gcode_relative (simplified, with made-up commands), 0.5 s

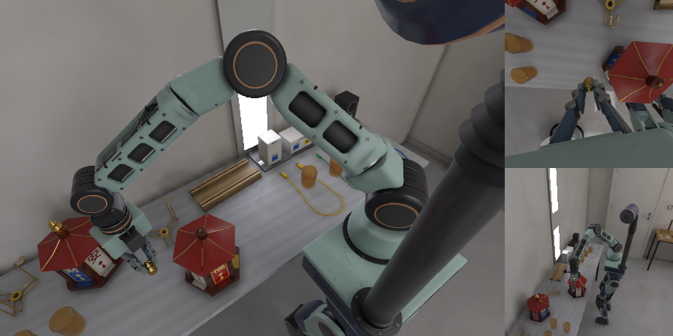R 313 478 241, 0 1 -100, 32 -95 -1, 17. Base. Camera -113 389 873, 61 -34 -71, -54 -84 -7

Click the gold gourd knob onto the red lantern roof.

G91 G1 X8.0 Y-78.7 Z63.6 A0.0 B0.0 C0.0 S0.1
